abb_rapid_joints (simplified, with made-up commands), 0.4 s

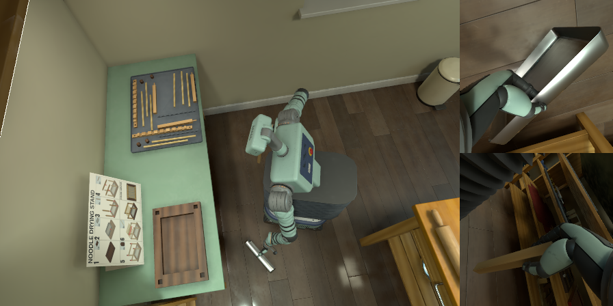R joints -6 63 -31 125 8 -12 7, 309 -225 414, 26 6 -96, 47 86 18, 16, tips 12 21 104, 18 48 107, 3 52 105. L joints 7 23 -25 50 -52 -34 -30, 226 450 172, 61 72 -34, 22 26 94, 0, tips 13 -34 104, 18 -43 106, 5 -44 105. Torso joints 11. Base. Camera 258 639 2300, 12 -40 -91, -99 -16 -6
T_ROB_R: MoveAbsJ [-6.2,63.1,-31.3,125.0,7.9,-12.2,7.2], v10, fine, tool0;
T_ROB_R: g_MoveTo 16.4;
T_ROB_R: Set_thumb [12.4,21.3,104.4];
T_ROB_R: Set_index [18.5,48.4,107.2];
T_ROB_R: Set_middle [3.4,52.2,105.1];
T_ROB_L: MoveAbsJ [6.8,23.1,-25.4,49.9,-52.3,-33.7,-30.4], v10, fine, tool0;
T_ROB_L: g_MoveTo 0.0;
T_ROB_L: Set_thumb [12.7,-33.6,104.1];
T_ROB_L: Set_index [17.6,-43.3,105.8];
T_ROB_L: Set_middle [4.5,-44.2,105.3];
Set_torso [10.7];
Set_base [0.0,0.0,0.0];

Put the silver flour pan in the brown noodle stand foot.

T_ROB_R: g_MoveTo 1.4;
T_ROB_R: Set_thumb [14.4,31.9,102.1];
T_ROB_R: Set_index [17.3,38.8,104.2];
T_ROB_R: Set_middle [3.5,52.1,105.0];
T_ROB_L: MoveAbsJ [3.5,24.7,-24.5,57.1,-46.4,-35.5,-36.6], v80, fine, tool0;
T_ROB_L: Set_thumb [14.8,-53.3,95.4];
T_ROB_L: Set_index [16.2,-28.7,99.2];
T_ROB_L: Set_middle [3.9,-37.9,102.1];
Set_base [0.0,-0.1,0.0];
